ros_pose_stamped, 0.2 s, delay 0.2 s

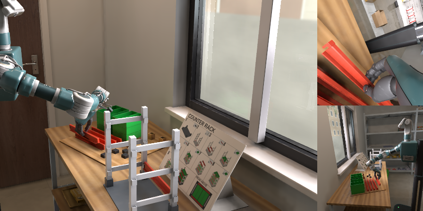R 381 130 82, -9 36 -93, -82 -56 -14, 5, tips 15 37 124, 24 57 125, 7 57 125, -9 41 57, -21 40 52. Base. Camera 394 -1628 776, 21 93 -30, 98 -21 2
pose: {position: {x: 0.3807, y: 0.1300, z: 0.0825}, orientation: {x: -0.874, y: 0.448, z: 0.123, w: 0.143}}
gripper: {position: 0.0054}
thumb: {thumb_x: 0.0153, thumb_y: 0.0367, thumb_z: 0.1236}
index: {index_x: 0.0238, index_y: 0.0573, index_z: 0.1253}
middle: {middle_x: 0.0070, middle_y: 0.0569, middle_z: 0.1251}
ring: {ring_x: -0.0094, ring_y: 0.0406, ring_z: 0.0572}
little: {little_x: -0.0213, little_y: 0.0402, little_z: 0.0520}
base: {forward: 0.0000, left: 0.0000, turn_left: 0.000}

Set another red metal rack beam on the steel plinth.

pose: {position: {x: 0.3632, y: 0.0944, z: 0.0864}, orientation: {x: -0.824, y: 0.533, z: 0.112, w: 0.157}}
gripper: {position: 0.0000}
thumb: {thumb_x: 0.0161, thumb_y: 0.0494, thumb_z: 0.1188}
index: {index_x: 0.0220, index_y: 0.0509, index_z: 0.1224}
middle: {middle_x: 0.0058, middle_y: 0.0505, middle_z: 0.1220}
ring: {ring_x: -0.0104, ring_y: 0.0415, ring_z: 0.0563}
little: {little_x: -0.0215, little_y: 0.0415, little_z: 0.0508}
